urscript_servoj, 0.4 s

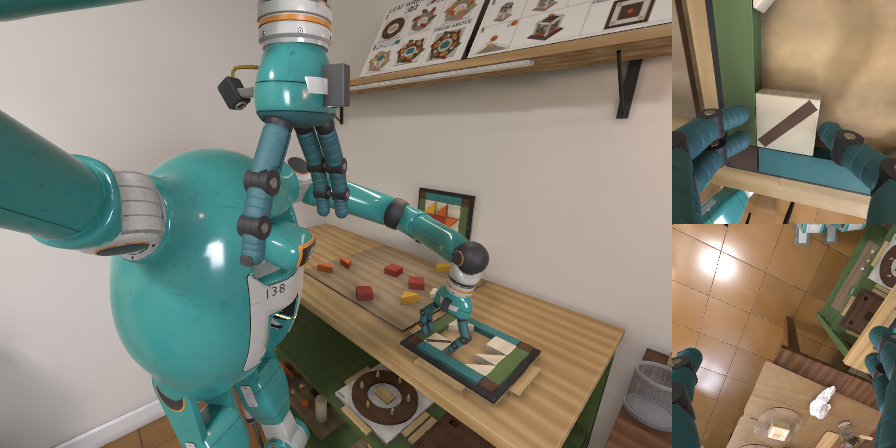R joints 121 84 -70 112 127 -109 -28, 327 -250 451, 0 0 -100, 0 100 0, 126, tips 0 -75 146, 12 74 147, -12 74 147. L joints 62 47 -58 88 -105 99 22, 443 221 39, -20 10 -98, 86 -46 -22, 54, tips 0 36 145, 12 -35 147, -12 -35 147. Torso joints 483. Base. Camera 472 -506 534, -38 88 -28, 92 39 0
servoj([2.1101, 1.4686, -1.2207, 1.9490, 2.2202, -1.8986, -0.4943]) # right
rq_move(0) # right
set_thumb([0.000, -0.075, 0.146]) # right
set_index([0.012, 0.074, 0.147]) # right
set_middle([-0.012, 0.074, 0.147]) # right
servoj([1.0882, 0.8205, -1.0123, 1.5432, -1.8316, 1.7205, 0.3847]) # left
rq_move(145) # left
set_thumb([0.000, 0.036, 0.145]) # left
set_index([0.012, -0.035, 0.147]) # left
set_middle([-0.012, -0.035, 0.147]) # left
set_torso([0.483])
set_base([0.000, 0.000, 0.0000])

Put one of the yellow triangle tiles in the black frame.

servoj([2.1120, 1.4669, -1.2203, 1.9505, 2.2215, -1.8985, -0.4905]) # right
servoj([1.0686, 0.9448, -0.9498, 1.7117, -1.7962, 1.7140, 0.4000]) # left
rq_move(165) # left
set_thumb([0.000, 0.032, 0.145]) # left
set_index([0.012, -0.031, 0.147]) # left
set_middle([-0.012, -0.030, 0.147]) # left
